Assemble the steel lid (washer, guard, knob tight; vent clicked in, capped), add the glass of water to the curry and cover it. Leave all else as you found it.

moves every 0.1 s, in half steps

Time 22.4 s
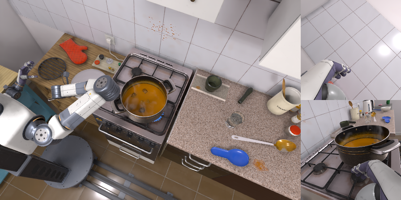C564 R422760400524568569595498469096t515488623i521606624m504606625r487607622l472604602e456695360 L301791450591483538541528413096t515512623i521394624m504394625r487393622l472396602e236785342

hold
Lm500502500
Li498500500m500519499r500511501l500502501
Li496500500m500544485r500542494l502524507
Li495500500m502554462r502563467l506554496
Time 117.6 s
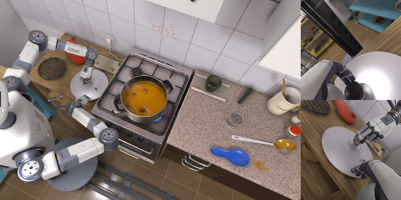C564 R393810388500600500507500600096t515488623i521606624m504606625r487607622l472604602e455743311 L393810444500600500550500586047t515485625i524422626m507422626r490460565l478460558e338725455

R500504500
hold
Ll500501501
L500500500500496500500
L500500500500458500500
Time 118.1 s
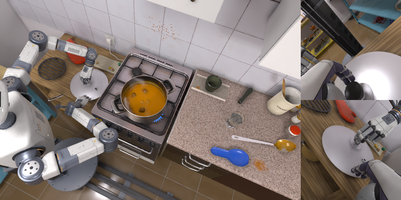C564 R393810388500600500508500600096t515488623i521606624m504606625r487607622l472604602e455744311 L393810444500600500550500587047t515484625i524422626m507422626r490460566l478461559e338725455

L500500500500414500500
L498500499500388500500e416496498
L500500500500382500500
L500498500500380500500
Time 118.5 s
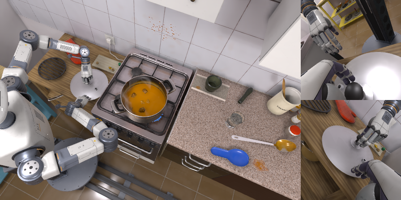C564 R393810388500600500508500600096t515488623i521606624m504606625r487607622l472604602e455743311 L393810444499600501484499599047t515484625i523422626m507422626r490460566l478461559e323724455

L500500500500380500500
L501498502501390498500
L499500502501400498500
L500500500501412498500
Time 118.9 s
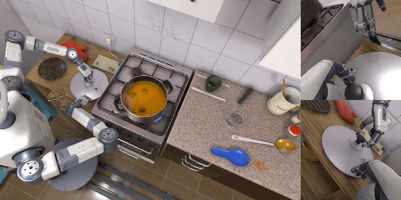C564 R393810388500600500508500600096t515488623i521606624m504606625r487607622l472604602e455744311 L393811445499600500419499559047t515485625i523422626m507422626r490460566l478461559e306722451

L501500498501428498500
L502498499501444498500
L500500500498450499500
L500500500498450499500
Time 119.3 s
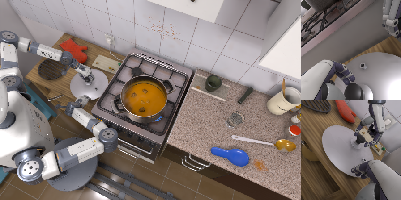C564 R393810388500600500508500600096t515488623i521606624m504606625r487607622l472604602e455743311 L393810444499600500402499519047t515485625i523422626m507422626r490460566l478461559e299721449

R499502504 L500500500500450500500
R499504510 L500500500500448500500
R498506514 L500500500500448500500
R498508514 L500500500500448500500
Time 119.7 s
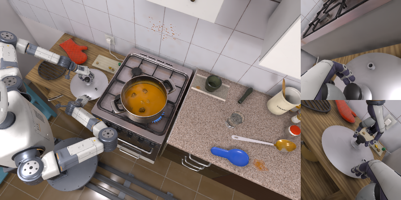C564 R393811389500600500508500600096t515488623i521606624m504606625r487607622l472604602e454744312 L393811444499600499401499484047t515485625i523422626m507422626r490460566l478461559e298721448

R498508514 L501500502502444501500
R499510520e492516508 L501500502502432501500
R497512526e486530507 L501498502502418499500e539512517
R496514530e482540504 L502498501501406498500
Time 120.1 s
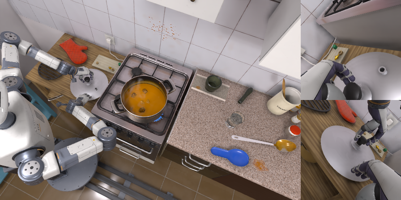C564 R393813393500600500508500600096t515488623i521606624m504606625r487607622l472604602e452747314 L392811444499600500419499441047t515485625i523422626m507422626r490460566l478461559e302723450

R497514532e476544504 L501498502500394500500
R497518532e475548502 L500502500499384502500
R498520531e473548499 L500500500501380502500e622520523
R498520522e476544498 L500502500501380502500
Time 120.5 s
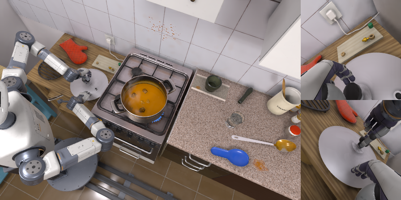C564 R392817400500600500508500600096t515488623i521606624m504606625r487607622l472604602e447757315 L393810445501600500485500401047t515485625i523422626m507422626r490460566l478461559e322726455

R499520512e481536493 L500500500499382502500
R499518504e488526493 L499500498499396502500t500495500i500506500m500506500
Re493514494 L499500498499432502500
L498502499499464502500t500495500i500506500m500506500
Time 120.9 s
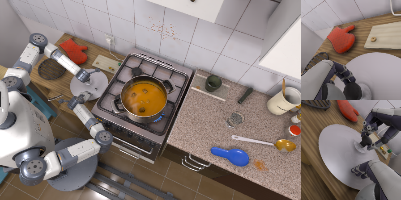C564 R392820401500600500508500600096t515488623i521606624m504606625r487607622l472604602e444762313 L393810445500600500550500414040t515481625i524426626m507426626r490460566l478461559e337730455

Lt500495500i500506500m500501500
Lt501495499i500503499m499503499
Lt502481496i499508498m499509497r500500498l501500499
Lt503468490i498515496m499516494r500500497l501499497
R500502500 Lt504461485i498519494m499519492
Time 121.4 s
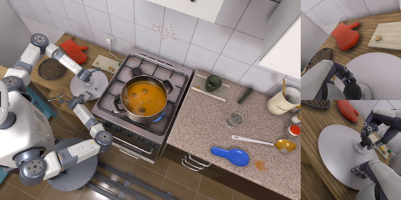C564 R392820401500600500508500600096t515488623i521606624m504606625r487607622l472604602e444762313 L392810445500600500555500417035t515479624i524429625m506428625r490460564l479461558e338731455

R500510500 Lt505457482i497522493m499521491r500500497l501500498
R500520500e490522491 Lt505456481i497524492m500523491r500500497l500500498
R500524500e485530488 Lt504462486i497521494m500520493l500500498
R500522500e485530488 L500498500500504500500t503468489i498517495m501517494r500500497l500499498
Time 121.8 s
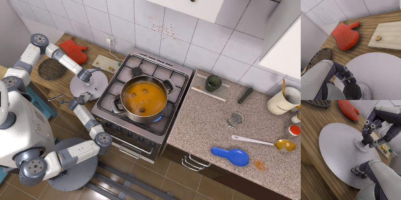C564 R392822402500600501508499600096t515488623i521606624m504606625r487607622l472604602e443765312 L392810445500600500555500417034t515478624i524429625m506428625r490460561l479460555e338730455

R501524498e486526490 L500500500500532500500l500499498
R501528498496500501500e486526490 L502500501500566500500t504464486i497520494m500520492r500499497l500499498
R501528498e487518494 L502500501498586499500t504460483i497522493m499522491l500499498
Rm501502502 L502500501498590499500t505456480i497525492m499524490r500499498l500499498
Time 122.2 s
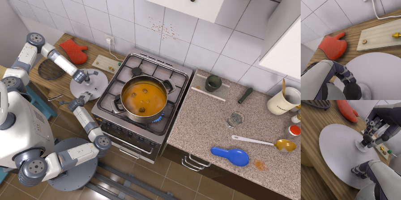C564 R391823402501600504507496600096t515488623i521606624m503606623r487607622l472604602e440770309 L392810445500600500522500402034t515478624i524429625m506428625r490459558l478459552e332728455

L502500499500592500500t504456481r500499498
L502500499500592500500t504457481
Rm501501503 L502500499498594499500r500499499
Rm501501503 L502500499498590499500
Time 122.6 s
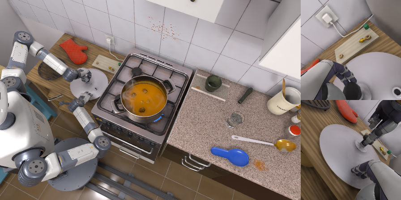C564 R391823402501600505507495600096t515488623i521606624m504606624r487607622l472604602e440770309 L392810445499600500467500406034t515477624i525430625m506428625r490458556l478458551e315725454

Rm501501503 L502498499501574498500
Rm501501503 L502498499501556498500
L502498499498532499500
L502498499498514499500
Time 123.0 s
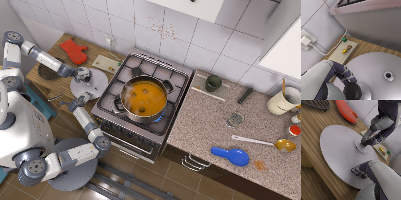C564 R391823402501600506507494600096t515488623i521606624m504607625r487607622l472604602e440770309 L392810445499600501428500431034t516477624i525430625m506428625r490458556l478458551e304723451

hold
hold
L503500497498538499500
L503500495498574501500
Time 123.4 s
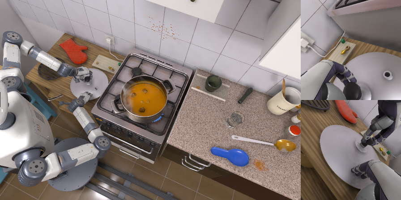C564 R391823402501600506507494600096t515488623i521606624m504607626r487607622l472604602e440770309 L392810445499600501422500438033t516477624i525430625m506428625r490458556l478458551e303723450

L501500496498580499500
L503500497498568499500
L503500497498560499500
L503500495498556499500
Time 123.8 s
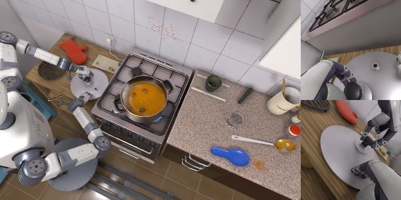C564 R391823402501600506507494600096t515488623i521606624m505606626r487607622l472604602e440770309 L392810445499600501402499481033t519478624i524429625m505429625r490458556l478458551e298721448

Rm499501501 L503500495499552498500t499456481m500522491r500499500
Rm499502501 L503500495499540498500
L502500494498524499500t496456480
hold
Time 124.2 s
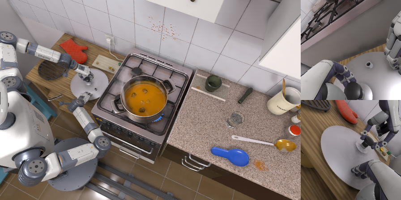C564 R391823402501600506507494600096t515488623i521606624m505605626r487607622l472604602e440770309 L393810445500600501400500506033t522477624i524429626m504430625r490457556l478458551e298721448

Rm498503501 L502500494t494457480i497526491
hold
L502500494498506499500t493457480
L502500494498520499500
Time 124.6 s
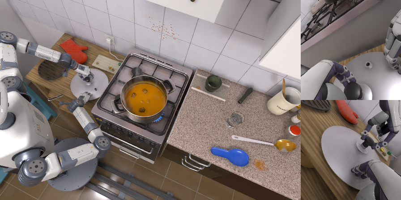C564 R391823402500600506507494600096t515488623i521606624m505606625r487607622l472604602e440770309 L393810445500600500400500508033t520477624i524429626m504430625r490457556l478458551e298721448

Rm498503501 L502500494499540502500t492457480
Rm498504501 L502500494499554502500
L502500494498558499500
Rm497504501 L502500494498546499500t491457480i497525491
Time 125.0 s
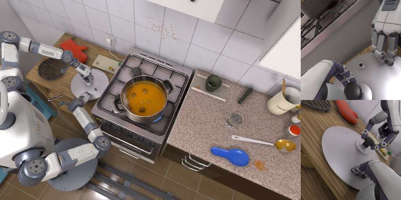C564 R391823402500600506507494600096t515488623i521606624m505606625r487607622l472604602e440770309 L393810445500600501408500539033t520477624i523429626m504430625r490457556l478458551e301722450

L500500494498526499500
Rm497503501
Lt490457480m502522490
hold
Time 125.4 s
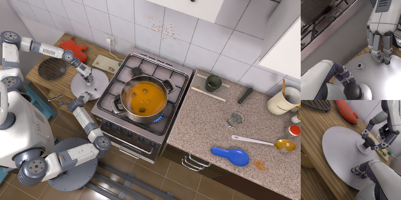C564 R391823402500600506506494600096t515488623i521606624m504608624r487607622l472604602e440770309 L393810445501600500410500544033t519477624i522429625m503430625r490457556l478458551e302722450

Rm497501502 Lt495468489i500518495m503517494
Rm497500502 Lt497490498i500505499m501505499
Lt500501500i500499500m500499500
Rm497499502 L499500496t499503500i499497500m499497500
Lt499506500i499495500m500495500
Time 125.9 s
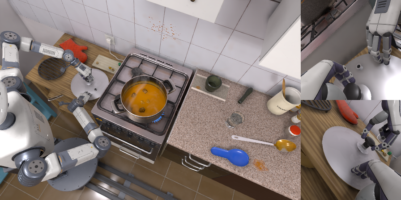C564 R391823402501600506506494600096t515488623i521606624m503611624r487607622l472604602e440770309 L393810444500600500411500545039t520480624i522426626m503426626r490457556l478458551e302722450

Lt497508499i500493500m501493499r500502504l500501501
Rm499492503 L501502502t497505500i501497500m503496500r500501504l501502505
Rm501488504 Lt497501500i502500500m503499500r500500505l500502504
R503522495m501486504 Lt498498500m502501500r500501505l501501506
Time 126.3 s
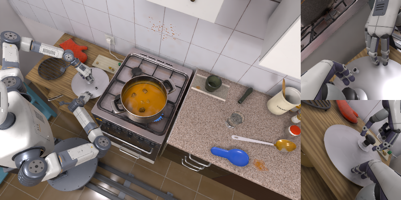C564 R391824402501600505507495600096t515488623i521606624m501616623r487607622l472604602e440770309 L393810444500600500411500546048t516486624i523422626m506422626r490458561l478460555e302722450

Rm502484504 Lr500501505
R503518495m502481504 Lr500502503l501501503
R503506495m502480504e493506502 Lt499499500r500500502
R502492494m502480504e488516497 L501498502l500500501
